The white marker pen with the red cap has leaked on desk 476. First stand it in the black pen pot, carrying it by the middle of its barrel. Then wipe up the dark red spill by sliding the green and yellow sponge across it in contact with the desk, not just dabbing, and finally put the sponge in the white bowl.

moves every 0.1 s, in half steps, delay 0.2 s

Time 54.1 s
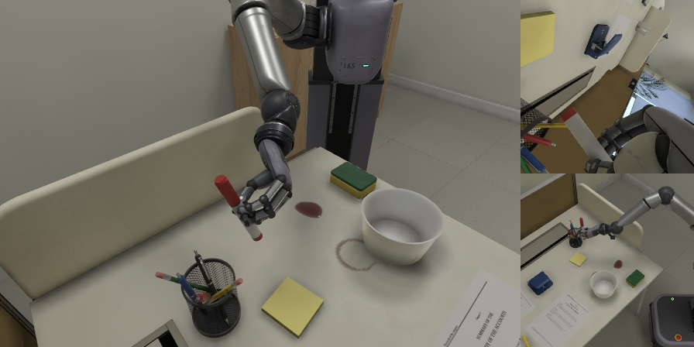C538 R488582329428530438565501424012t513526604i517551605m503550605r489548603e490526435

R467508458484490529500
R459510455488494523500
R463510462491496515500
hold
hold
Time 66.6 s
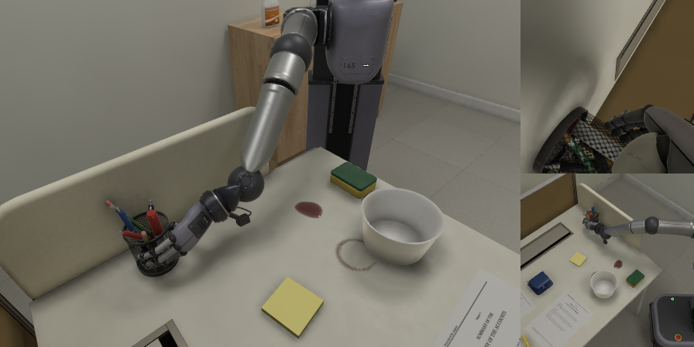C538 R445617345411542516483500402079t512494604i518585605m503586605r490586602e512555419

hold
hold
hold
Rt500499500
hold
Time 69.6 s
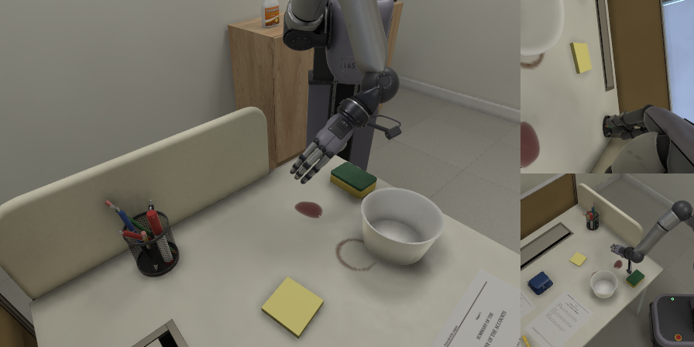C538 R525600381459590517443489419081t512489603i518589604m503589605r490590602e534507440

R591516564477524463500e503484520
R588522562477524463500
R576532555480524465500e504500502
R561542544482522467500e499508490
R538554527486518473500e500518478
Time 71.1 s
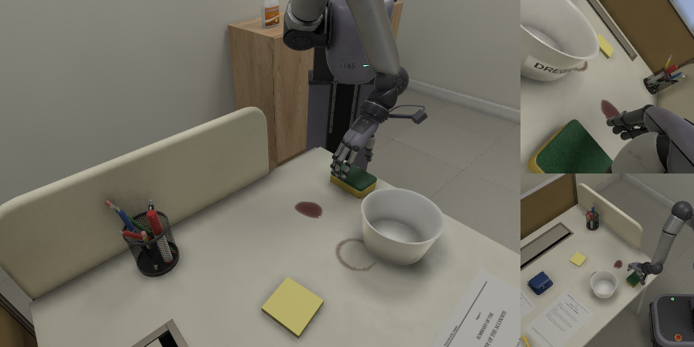C538 R548614397500600500422499438081t512489603i518589604m503589605r490590602e535508439

hold
hold
R500498500
hold
hold
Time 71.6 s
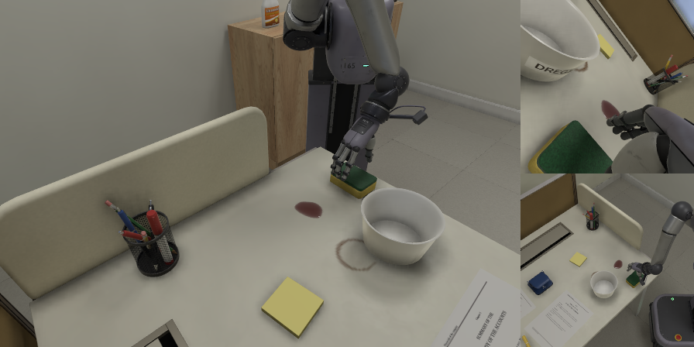C538 R549614397499600500422499438081t512489603i518589604m503589605r490590602e535508439

R500512502
R502526502e499518482
R502538504e494530470
R502540502e496532470
R502540504e500532472
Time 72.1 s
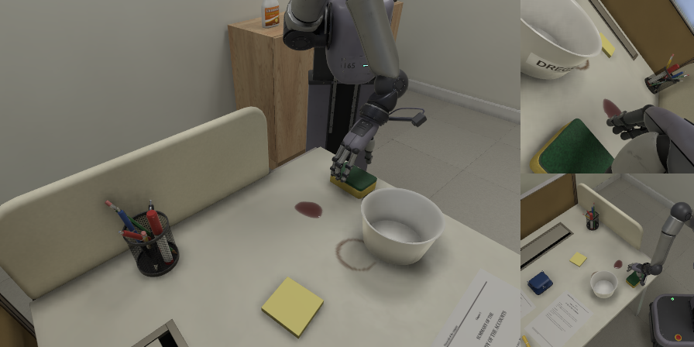C538 R549617397499600500422499438081t512489603i518589604m503589605r490590602e535511437

R502538504e500532474
R502528504e497524480
hold
hold
R502500500
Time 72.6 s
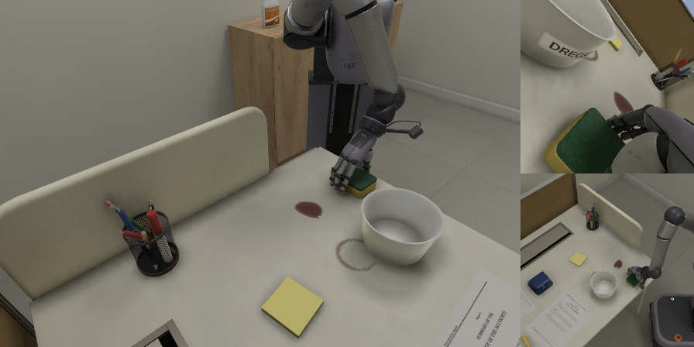C538 R549624397499600500422499438081t512489603i518589604m503589605r490590602e534516432

hold
hold
Rt500510501i500492501m500492500r500491500
Rt500514501i500488501m500488500r500487500
Ri500487500m500488500r500488500
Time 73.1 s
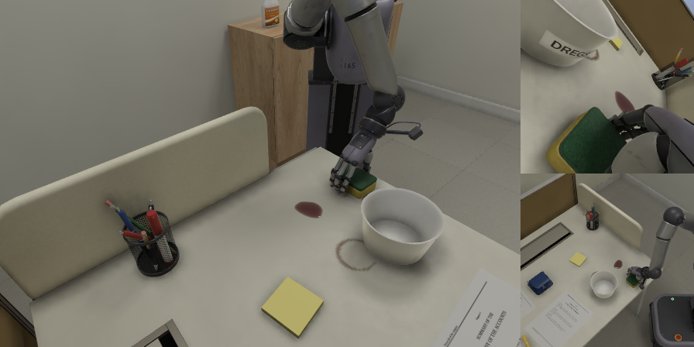C538 R549624397499600500422499438081t512491603i518587605m503588605r490588602e534516432

Ri500489500m500488500r500488500
Ri500495500m500490500r500494500
Rt500504498i500494500m500495500r500495500
Rt500503500i500499500m500499500r500494500
Rt500508501i500494500m500497500r500493500
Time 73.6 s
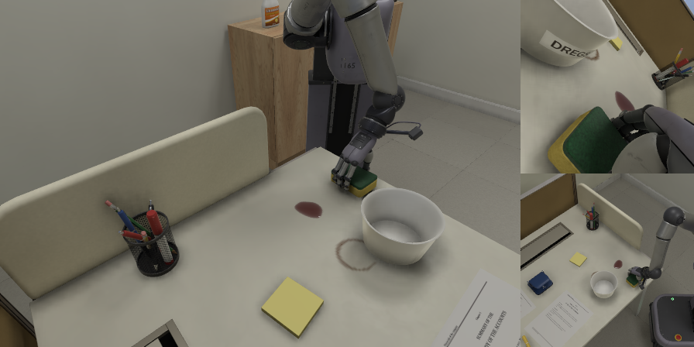C538 R549624397499600500422499438058t513502604i518573605m503572605r490573602e534516432

Rt500515500i500490500m500494499r500493500
Rt501520499i499488499m500493499
R498488500500498500500i499490499m500494499r500495500
R492468497t500517498i500490499m500493499r500493500
R471458488500492500500t500516497i500489498m500492499r500492500
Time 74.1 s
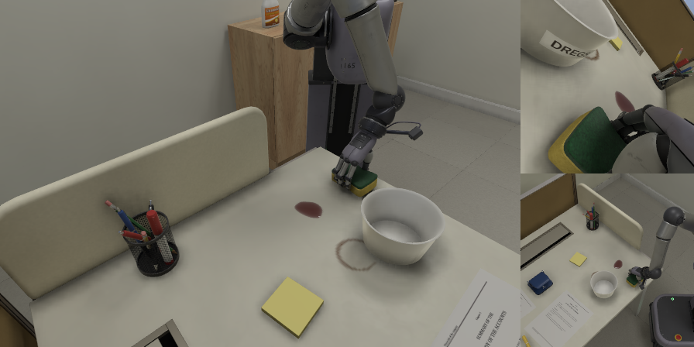C538 R549624397499600500422499438042t514511605i517566605m503567605r490567602e534516432

R442462476500484500500t500516497i500489498m500492499r500492500
R420478467500478500500t500515497i500490498m500493499r500493500
R413492464500476500500t500513498r500493499
R423504465500480500500t500509499i500494500m500496500
R440514466500486500500t499506499i500496500r500494499
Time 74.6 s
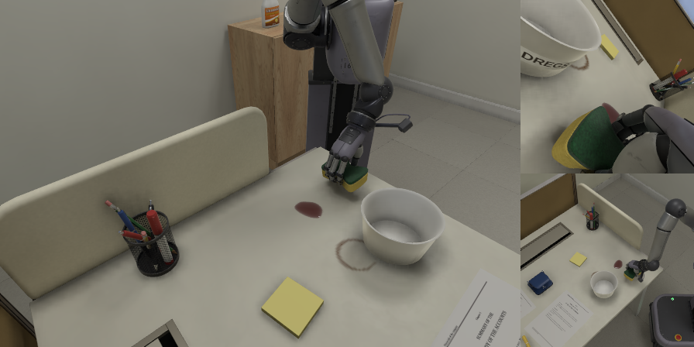C538 R538618392500600500428500430030t514517604i517559604m503560604r489560603e524511435

R458516475500490500500t499504500
R477512484t499504500i500496500m500498500r500495500
Rt499504500i500497500
Rt499505500
Rt499505500i500497500
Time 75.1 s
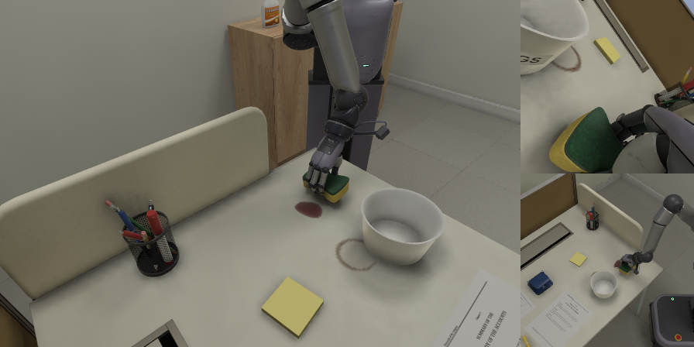C538 R530620388500600500434500425036t513512605i517560606m503560605r489558603e519512434

Rm500499500
R502502500
R500514498t500507499i500497499
R496526494
R485528483t500507499
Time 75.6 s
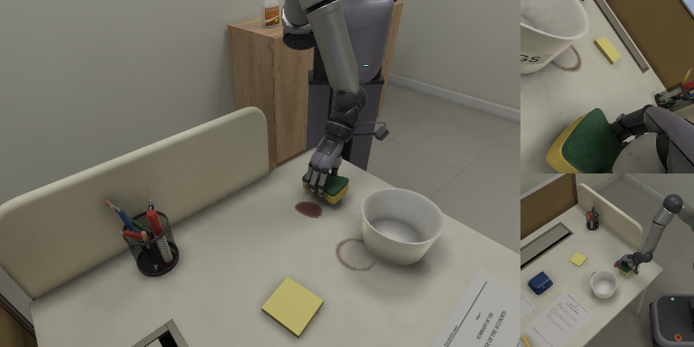C538 R530621387500600500434500425040t513509605i517561606m503560606r489558603e519513434

R472520470
R461510457t499509499i500496499m500498499
R454504449t499511499i500495499
R450500443t499512499m500497499
R450498441
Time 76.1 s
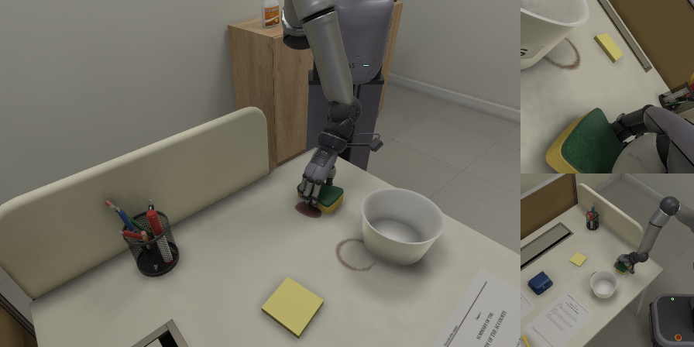C538 R524625381500600500434500425039t514509604i517561605m503559605r489557603e517517431

R450498441498500500500t499510500
R450498443t499508500i500497500m501499500
R452498445
R461500455t499507500
R485500483
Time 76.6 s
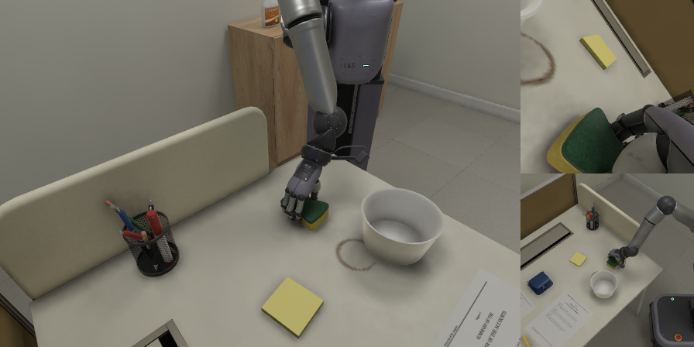C538 R514625370500600500434500425039t513509605i517561605m503559605r489557603e512521429

R515500515t499507500i500497500
R537498542
R548498553
R550498559
R552498559
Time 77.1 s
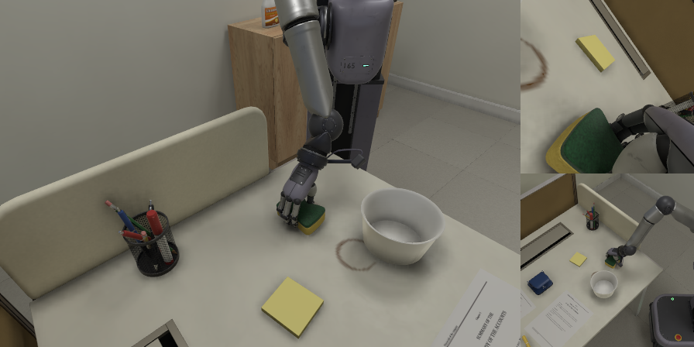C538 R516625371500600499434499425040t513508605i517562606m504560606r489557603e512520430

R552500559
R552500557i500496499
R548500553
R541494547t500509499
R528472534t500511499i500495499m500498499r501496499
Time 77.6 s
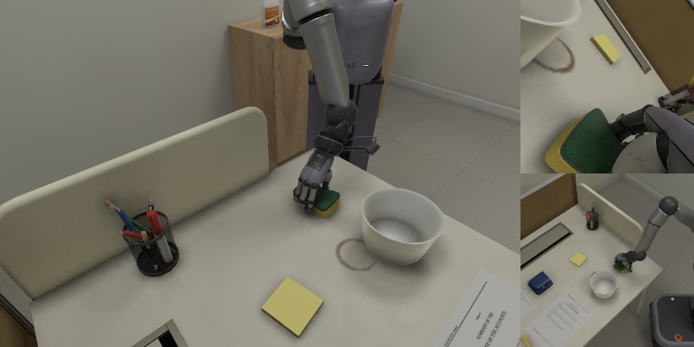C538 R525625383500600499434499425040t513508605i517561606m504560606r489557603e518517431

R517444519t500513499i500494499m500497499
R507414508i500495499
R504394502t499510499i500496499m500498499
R510386493t499508500i500497500m500499500r500497499
R521386481t499507500
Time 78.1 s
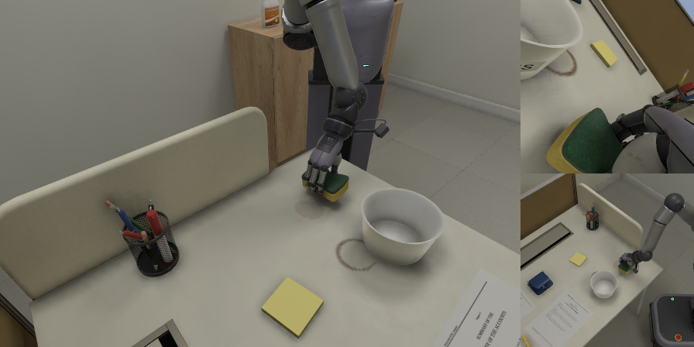C538 R529614387500600499434499425037t514510605i517560605m504559605r490557603e518508438

R543408453i500498500
R567432425t499507499
R586458406
R593476395r500497499
R589486402
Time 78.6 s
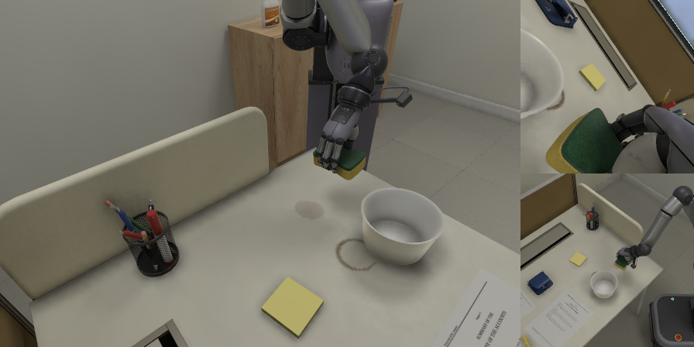C538 R538597377500600499434499425040t513508604i517561606m504560606r489557603e518505442

R582494410t499507500
R573500423
R563506431
R556510440t500508500
R549512449t500511499i500496499
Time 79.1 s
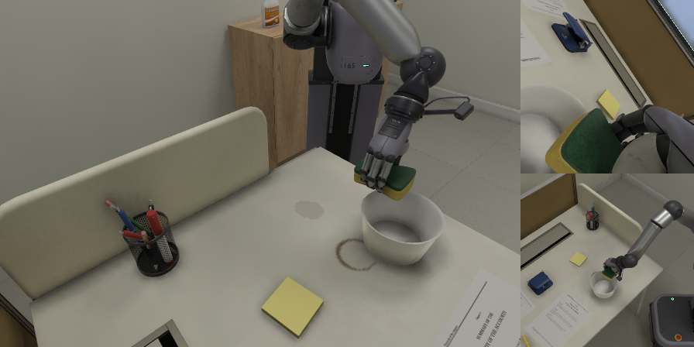C538 R553596359500600500434500425041t513507604i517561606m504560606r489557603e528517431

R534510466t500512499i500495499m500498499
Rt500513499
Rt499511499
Rt499509500i500496500
Rt499508500i500497500
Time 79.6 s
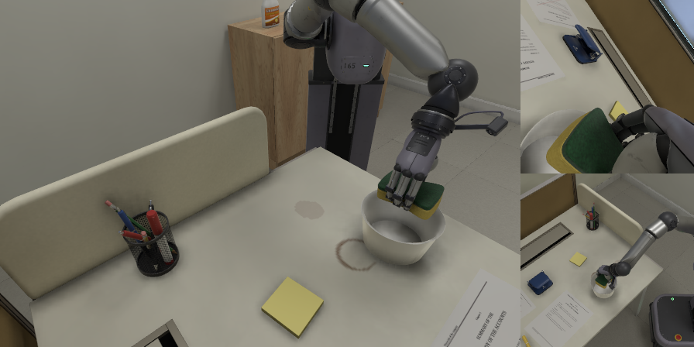C538 R560598352500600500434500425038t514510604i517561605m504560605r489558603e534524427

Rt499507500
R500512500t499507500m500499500
R500536500i500497499e512516493
R502564500
R502584500r501498499
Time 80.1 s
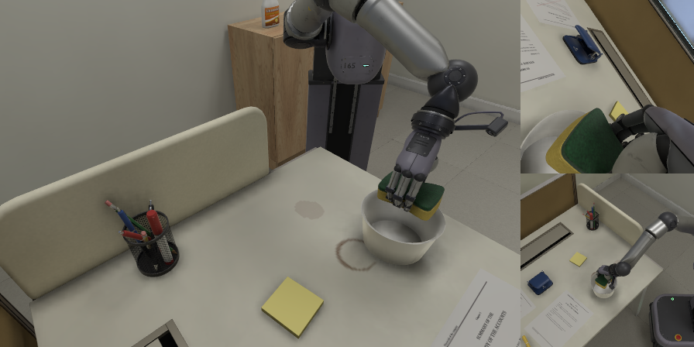C538 R560599352500600499434499425040t513508605i517561606m503560606r489558603e534525427

R504590502t499507500i500498500m500499500r500499499
R502586502t499506500i500501500m500502500r500503499
R502574502500500500500t499505500i500504500m500505500r500507499e503550482
R500562502i500504500m500506500r500507499e497544484
R500544502m500504499r501505500
